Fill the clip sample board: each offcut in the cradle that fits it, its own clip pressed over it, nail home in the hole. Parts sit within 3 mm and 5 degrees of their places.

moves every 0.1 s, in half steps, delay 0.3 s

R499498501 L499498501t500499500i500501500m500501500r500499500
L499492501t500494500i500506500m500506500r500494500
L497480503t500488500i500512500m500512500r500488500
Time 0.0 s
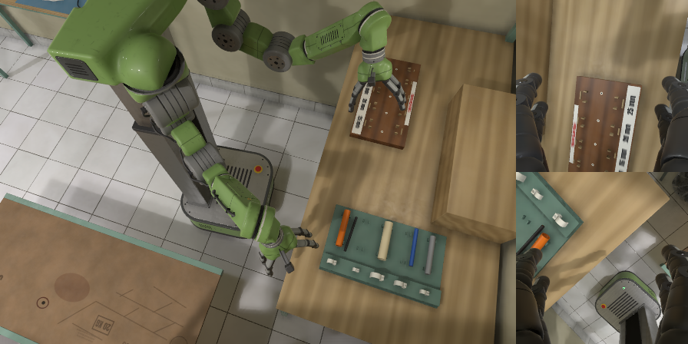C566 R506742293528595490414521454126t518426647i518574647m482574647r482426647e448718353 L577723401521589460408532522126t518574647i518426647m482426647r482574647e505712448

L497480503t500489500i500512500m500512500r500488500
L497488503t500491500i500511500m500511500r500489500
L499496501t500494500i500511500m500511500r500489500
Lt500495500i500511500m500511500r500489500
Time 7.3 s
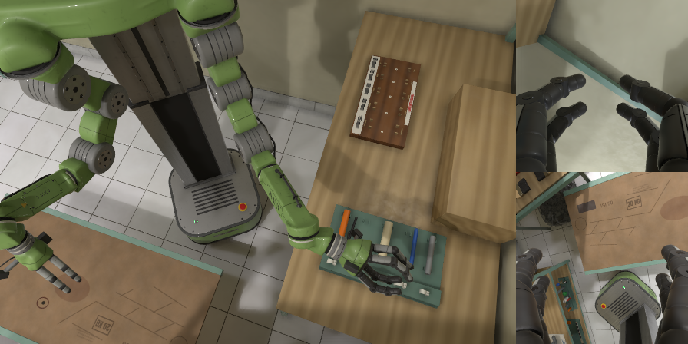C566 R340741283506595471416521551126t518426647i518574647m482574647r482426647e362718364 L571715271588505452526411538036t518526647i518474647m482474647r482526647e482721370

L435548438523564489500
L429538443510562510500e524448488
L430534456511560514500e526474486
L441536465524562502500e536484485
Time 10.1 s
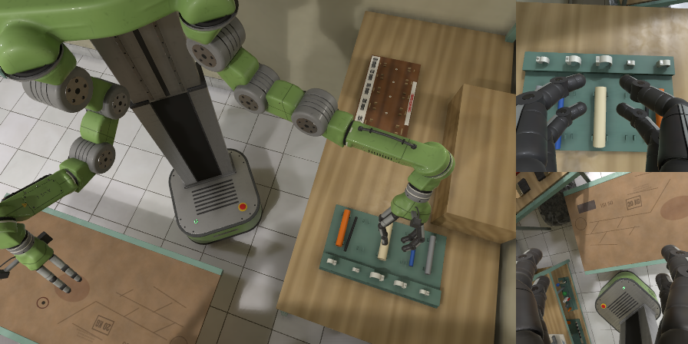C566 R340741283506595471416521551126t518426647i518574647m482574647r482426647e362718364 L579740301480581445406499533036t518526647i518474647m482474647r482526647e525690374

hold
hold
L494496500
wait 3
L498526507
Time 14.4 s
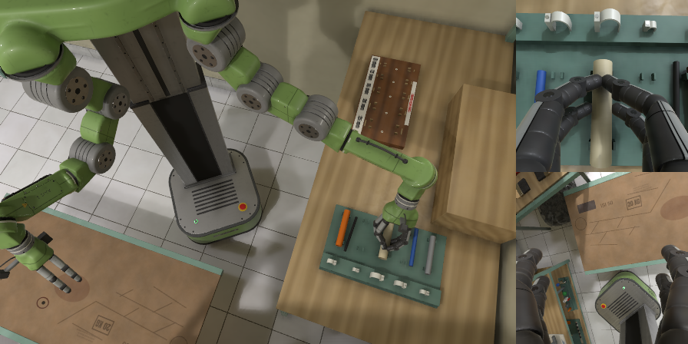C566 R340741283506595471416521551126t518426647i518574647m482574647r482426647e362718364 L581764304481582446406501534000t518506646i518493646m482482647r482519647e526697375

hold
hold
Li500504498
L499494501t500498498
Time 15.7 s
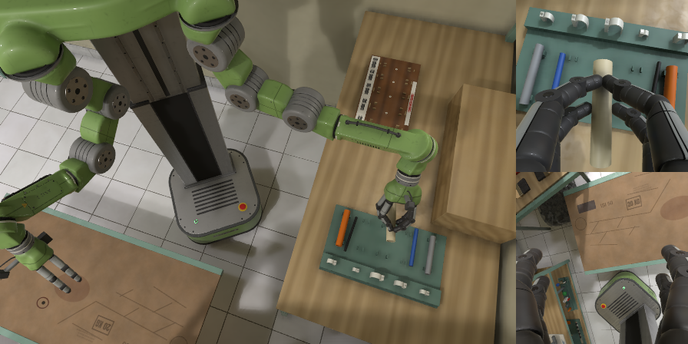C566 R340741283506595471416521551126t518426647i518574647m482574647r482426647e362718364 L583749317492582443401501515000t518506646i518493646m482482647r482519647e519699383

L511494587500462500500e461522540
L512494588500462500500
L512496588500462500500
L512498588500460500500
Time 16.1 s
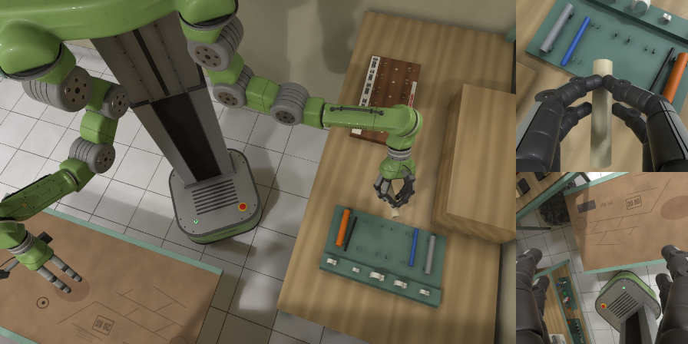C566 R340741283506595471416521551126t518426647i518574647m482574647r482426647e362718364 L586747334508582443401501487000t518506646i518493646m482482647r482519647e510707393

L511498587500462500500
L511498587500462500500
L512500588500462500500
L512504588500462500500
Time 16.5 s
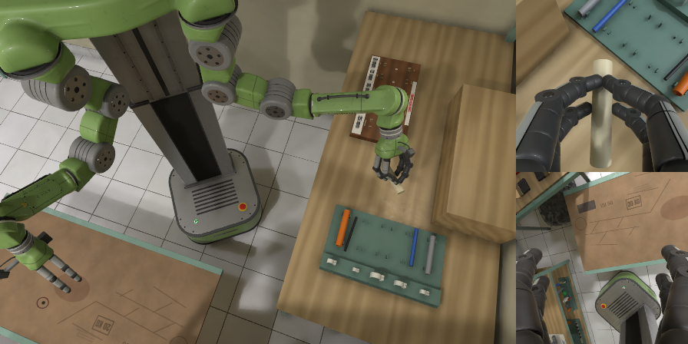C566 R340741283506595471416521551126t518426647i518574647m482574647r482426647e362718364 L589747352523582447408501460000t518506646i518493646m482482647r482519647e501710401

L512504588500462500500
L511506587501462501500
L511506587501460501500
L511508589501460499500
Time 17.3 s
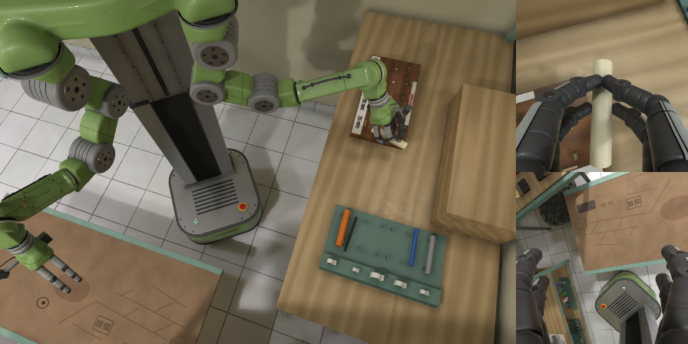C566 R340741283506595471416521551126t518426647i518574647m482574647r482426647e362718364 L595749389547582467442500418000t518506646i518493646m482482647r482519647e491714409

L506506552501478499500
L502502528500488500500
hold
hold
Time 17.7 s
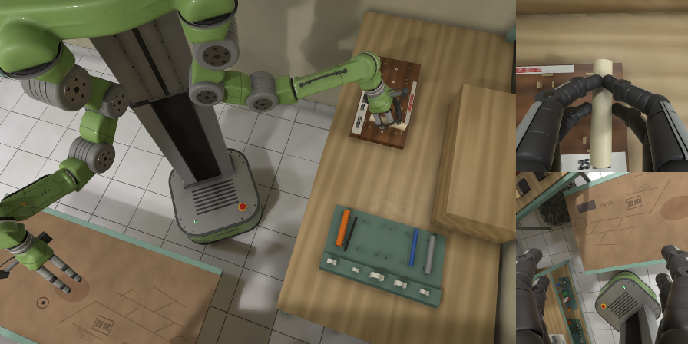C566 R340741283506595471416521551126t518426647i518574647m482574647r482426647e362718364 L597751405554582479463500407000t518506646i518493646m482482647r482519647e489715411

hold
L499498501
hold
L500500503
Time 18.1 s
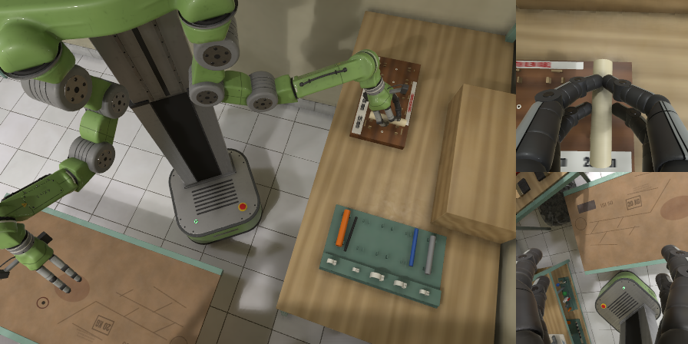C566 R340741283506595471416521551126t518426647i518574647m482574647r482426647e362718364 L598752407554582481467500406000t518506646i518493646m482482647r482519647e489715412

hold
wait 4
L499514501
L499532501500498500500
L499538501
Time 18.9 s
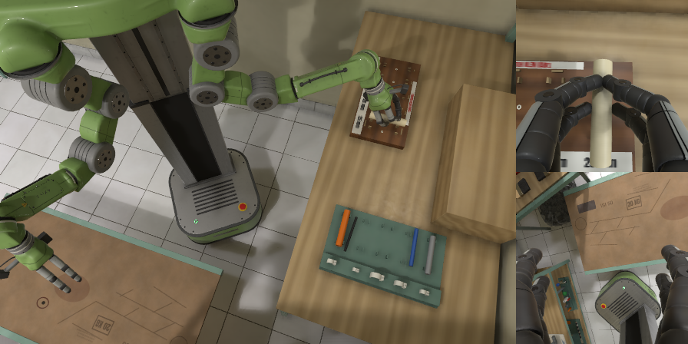C566 R340741283506595471416521551126t518426647i518574647m482574647r482426647e362718364 L598752407554582481467500406000t518506646i518493646m482482647r482519647e489715412

L499534501
L499526501
L499520501
L499514501
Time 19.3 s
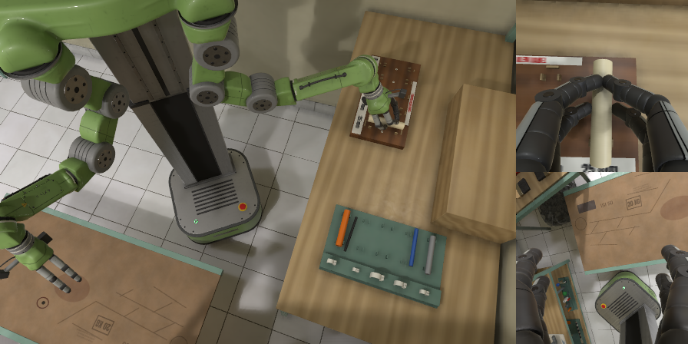C566 R340741283506595471416521551126t518426647i518574647m482574647r482426647e362718364 L598758407554582481467500405000t518506646i518493646m482482647r482519647e488717412

L499514501
L499510501
hold
L499498501
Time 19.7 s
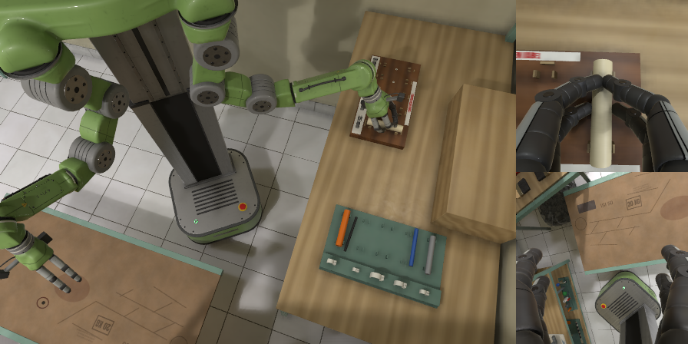C566 R340741283506595471416521551126t518426647i518574647m482574647r482426647e362718364 L598762407554582481467500405000t518506646i518493646m482482647r482519647e488718411

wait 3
Lt500499499i500502499m500505498
Lt500507500i500493500m500500499r500499499
Lt500517501i500483501m500495500r500505500
Lt500519501i500480501m500493500r500507500
Lr500507500
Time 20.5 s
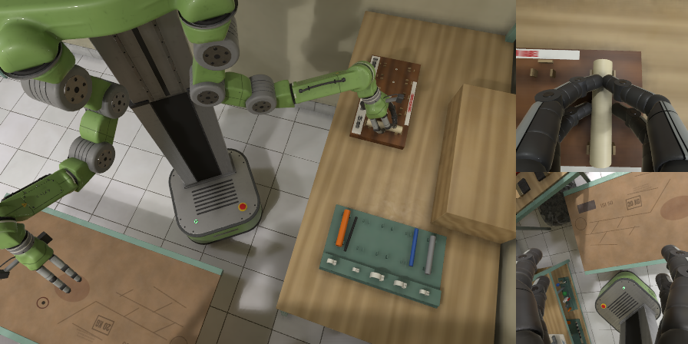C566 R340741283506595471416521551126t518426647i518574647m482574647r482426647e362718364 L598763407554582481467500405000t518507646i518493646m482481647r482519647e488718411

Li500493500r500504500
Lt500501500r500501500
hold
Lt500499500i500501500
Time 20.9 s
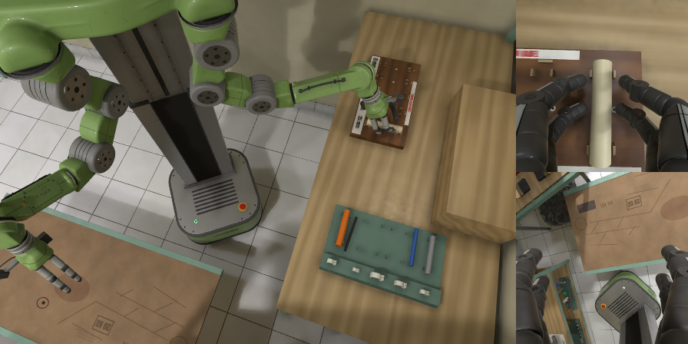C566 R340741283506595471416521551126t518426647i518574647m482574647r482426647e362718364 L598763407554582481467500405033t518525647i518476647m482476647r482524647e488718411

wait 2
L499472501t500498500i500502500m500503500r500498500
L499446496501502499500t500494499i500509498m500509498r500491498
L495436472501512499500t500498499i500503499m500503499r500497499
L490446446500524497500t500499500i500499500m500499500r500500501
L489462425502534496500t500502501i500497501m500497501r500503501
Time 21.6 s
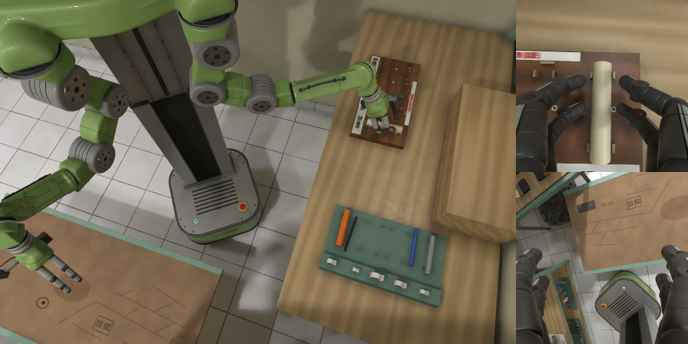C566 R340741283506595471416521551126t518426647i518574647m482574647r482426647e362718364 L598761407554582481467500405034t518525647i518475647m482475647r482525646e488718411

L488480415502538496500
L488488412499540496500r500501500e507506487
L486490413499540496500
L482490415499540496500
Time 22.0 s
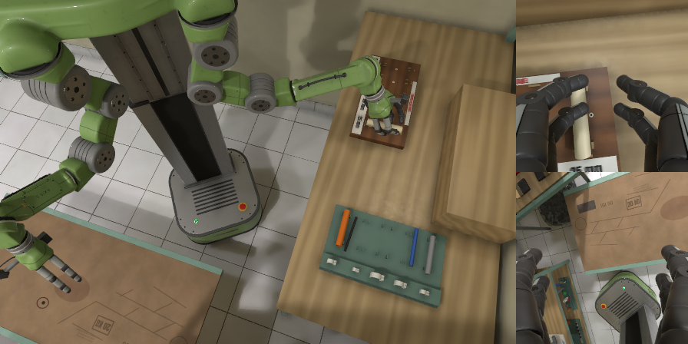C566 R340741283506595471416521551126t518426647i518574647m482574647r482426647e362718364 L596750395552581473451503413030t518523647i518477646m482477646r482523647e488715410

L478490416499540496500
L472492419499540496500
L468492420497540494500
L465494423497540494500
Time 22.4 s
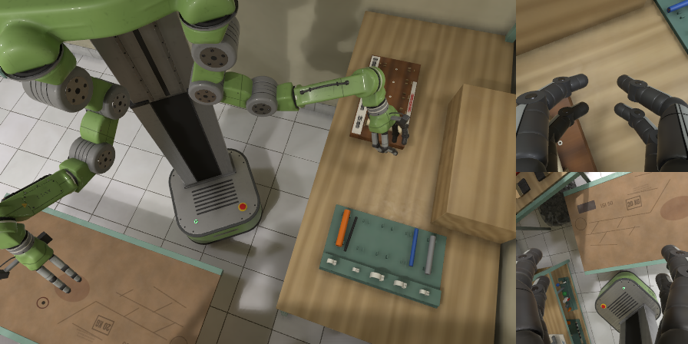C566 R340741283506595471416521551126t518426647i518574647m482574647r482426647e362718364 L593748376545579459429505430031t518524647i518477647m482477647r482523646e489716408

L461496424497540494500
L458496427496540496500
L453498431497540497500
L452500435497540497500
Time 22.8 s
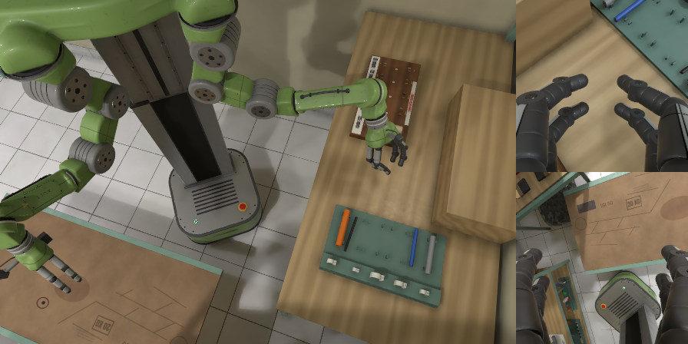C566 R340741283506595471416521551126t518426647i518574647m482574647r482426647e362718364 L586747359535577447412507452031t518524647i518477647m482477647r482523646e490715405

L449500438496540496500
L446502441494540497500
L443502444496540498500
L440504446496540498500
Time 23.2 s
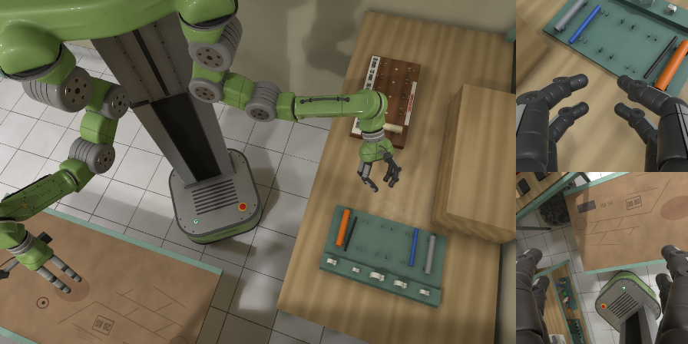C566 R340741283506595471416521551126t518426647i518574647m482574647r482426647e362718364 L576747344521576438403510479031t518524647i518477647m482477647r482523646e490715403

L439504451494540497500
L439506453494538497500
L440506455496538498500
L450504462496532498500
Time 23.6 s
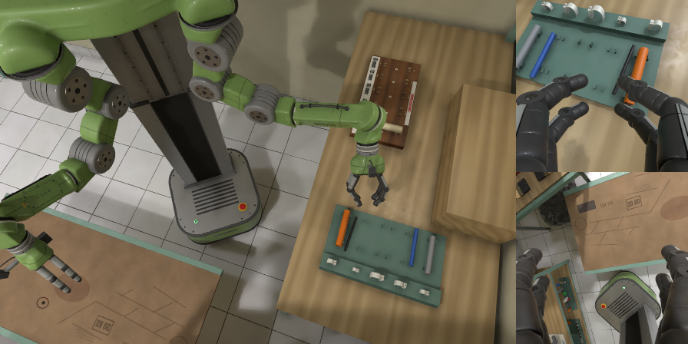C566 R340741283506595471416521551126t518426647i518574647m482574647r482426647e362718364 L566748333506574433401511503031t518524647i518477647m482477647r482523646e490715400

L464502474496524498500
L479500487497514500500
hold
hold
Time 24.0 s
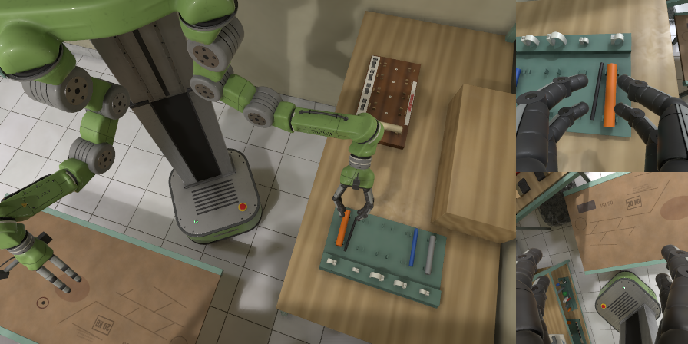C566 R340741283506595471416521551126t518426647i518574647m482574647r482426647e362718364 L553749323489572431405514529031t518524647i518477647m482477647r482523646e490716398

hold
L499516501
L500536500
L500550500
L500552500
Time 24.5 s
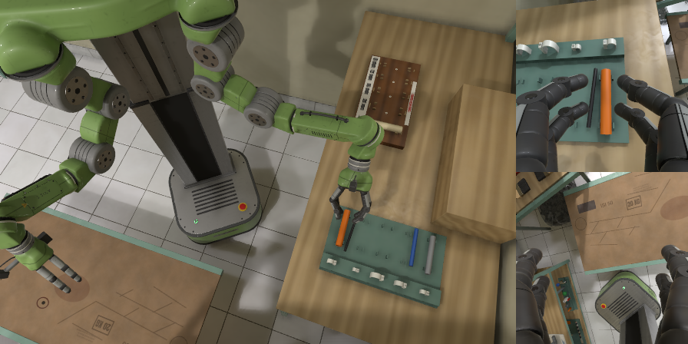C566 R340741283506595471416521551126t518426647i518574647m482574647r482426647e362718364 L551749322486571431407514533031t518524647i518477647m482477647r482523646e490715397

L499554501
L499548501
L499536501
L499524501
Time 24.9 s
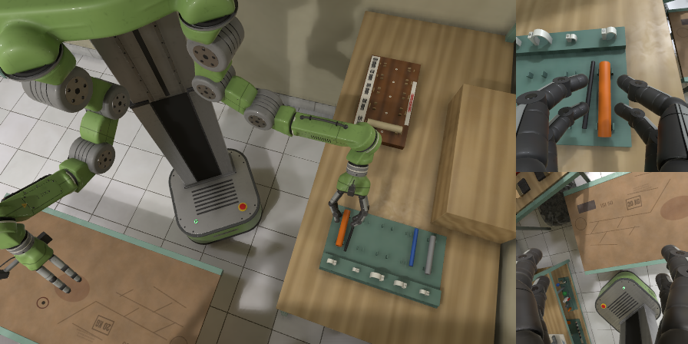C566 R340741283506595471416521551126t518426647i518574647m482574647r482426647e362718364 L551758322486571431407514534031t518524647i518477647m482477647r482523646e490718397

hold
hold
hold
L500504503
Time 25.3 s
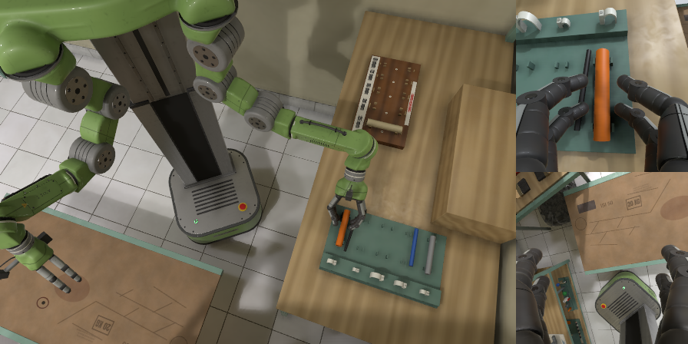C566 R340741283506595471416521551126t518426647i518574647m482574647r482426647e362718364 L551766322486571431407514534031t518524647i518477647m482477647r482523646e490721397

Lt500496500i500503500m500503500r500499501
Lt500494500i500505500m500505500r500496501
Lt500494500i500505500m500505500
Lt500494500i500505500m500505500r500495500
Lt500494500i500505500m500505500r500494500
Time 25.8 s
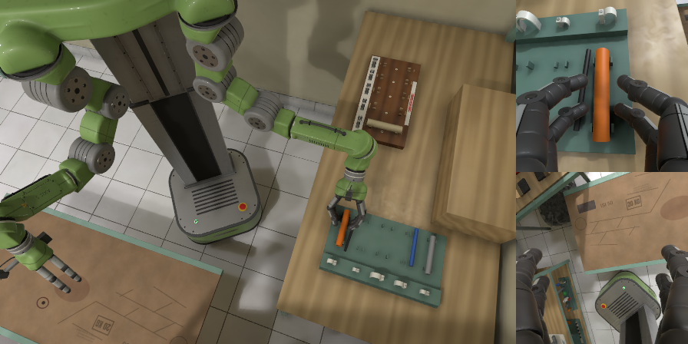C566 R340741283506595471416521551126t518426647i518574647m482574647r482426647e362718364 L551766322486571431407514533030t518523647i518477647m482477647r482523646e490721397

Lt500494500i500505500m500505500r500494500
Lt500494500i500505500m500505500r500495500
Lt500494500i500505500m500500499r500499500
Lt500494500i500505500m500500499r500500499
